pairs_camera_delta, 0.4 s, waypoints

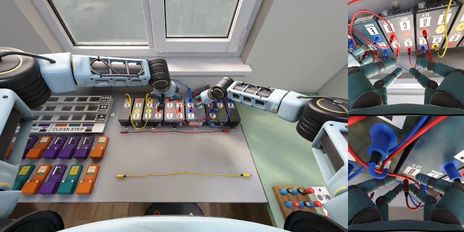R 154 -85 759, -22 13 97, -90 34 -25, 32, tips 19 -24 109, 19 24 109, -19 12 131, -19 -11 131. L -27 -95 621, 10 15 98, -98 -13 12, 32, tips 19 24 109, 19 -24 109, -19 -16 131, -19 16 131. Base. Head 0 53. Camera 637, 0 -60 -80

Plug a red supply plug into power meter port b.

R: position x=-1 y=+4 z=+4 rotation rx=-0.1 ry=-0.3 rz=+0.3 grip=-1 thumb thumb_x=+0 thumb_y=+0 thumb_z=+0 index index_x=+0 index_y=+0 index_z=+0 middle middle_x=+0 middle_y=-15 middle_z=-7 ring ring_x=+0 ring_y=+15 ring_z=-7 | L: position x=+0 y=+0 z=+1 grip=+1 index index_x=+0 index_y=+0 index_z=+0 middle middle_x=+0 middle_y=+0 middle_z=+0 ring ring_x=+0 ring_y=+0 ring_z=-1 | base forward=+0 left=+0 turn_left=+0.0
